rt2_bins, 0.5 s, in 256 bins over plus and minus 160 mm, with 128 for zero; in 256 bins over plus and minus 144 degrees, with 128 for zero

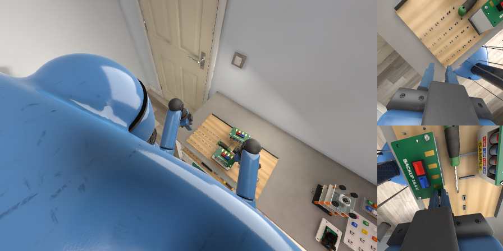R 415 -49 97, 0 0 -100, 100 -1 0, 8. L 377 293 155, 20 -26 -95, -78 -62 0, 30. Base. Camera 80 43 874, 36 32 -88, 66 -75 0

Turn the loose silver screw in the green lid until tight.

0 128 128 128 128 128 71 255 128 128 128 128 128 128 173 128 128 128
